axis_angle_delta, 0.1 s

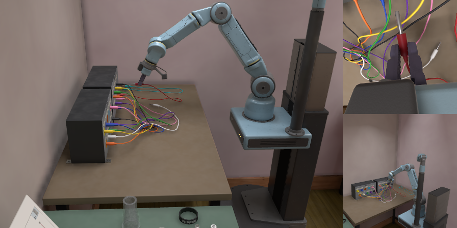R 662 -14 168, 43 0 -90, 0 -100 0, 12. Base. Camera 612 1573 748, -6 -90 -43, -100 6 1

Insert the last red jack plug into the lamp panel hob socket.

position: 0.8 5.2 0.0; rotation: 0.07 -1.00 0.04 0.2; gripper: 0.0
base: 0.0 0.0 0.0
